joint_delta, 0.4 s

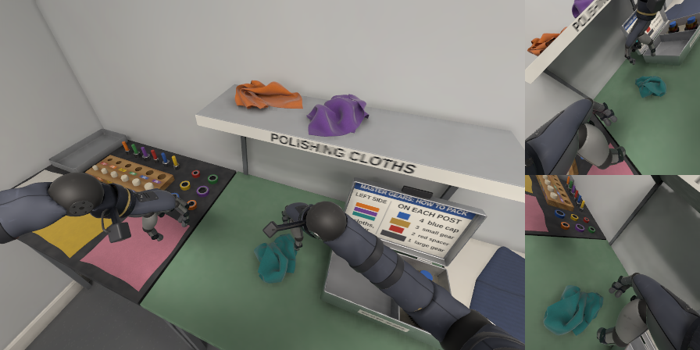R joints 29 26 -46 118 17 -88 42, 488 -83 169, 0 0 -100, 98 20 0, 65, tips 15 7 124, 24 86 125, 6 86 125, -10 40 66, -21 39 59. L joints 80 73 -92 124 76 -45 9, 455 224 242, 0 -1 -100, -71 70 0, 46, tips 15 -16 124, 23 -77 126, 6 -78 125, -10 -40 66, -22 -40 59. Torso joints 803. Head 0 43. Camera 133 0 720, 73 0 -68, 0 -100 0

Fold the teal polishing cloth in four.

R495428448393433567509501t500500500i500500500m500500500r500500500l500500500 L500500500500500500500499t500500500i500500500m500500500r500500500l500500499
